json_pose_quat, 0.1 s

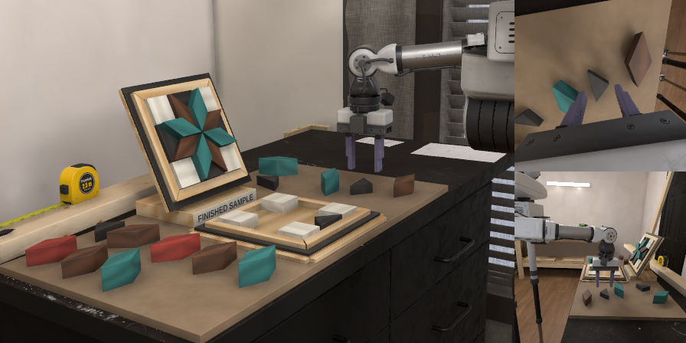R 617 -257 77, 0 0 -100, -100 -9 0, 51. Base. Camera -95 1076 460, 58 -77 -25, -80 -59 -4
{"arm": {"position": [0.617, -0.257, 0.077], "rotation": [0.002, 0.739, -0.674, -0.001], "gripper": 0.051}, "base": [0.000, 0.000, 0.000]}

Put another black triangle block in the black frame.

{"arm": {"position": [0.617, -0.257, 0.071], "rotation": [0.002, 0.738, -0.674, -0.001]}}
